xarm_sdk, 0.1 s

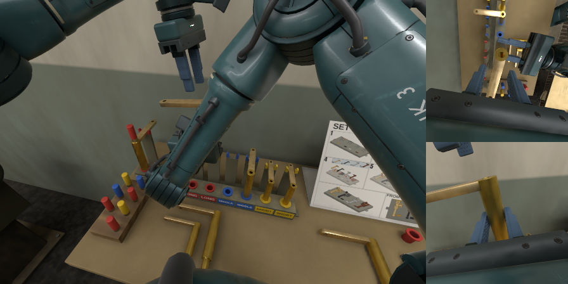R 493 -70 315, 86 -50 0, -50 -85 18, 28. L 516 -35 420, -8 -17 -98, -86 51 -2, 40. Base. Camera 115 -13 571, 76 -12 -64, -16 -99 0
right.set_servo_cartesian([493.3, -70.4, 315.3, 89.6, -79.8, 60.1])
right.set_gripper_position(218)
left.set_servo_cartesian([516.4, -35.0, 419.5, -178.8, -10.4, -121.1])
left.set_gripper_position(313)
base.move(0.0, 0.0, 0.0)

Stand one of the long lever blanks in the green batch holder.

right.set_servo_cartesian([492.1, -71.3, 318.0, 87.1, -80.3, 62.5])
right.set_gripper_position(2)
left.set_servo_cartesian([514.9, -35.8, 420.2, -178.8, -10.3, -121.1])
base.move(0.4, 2.0, 0.2)
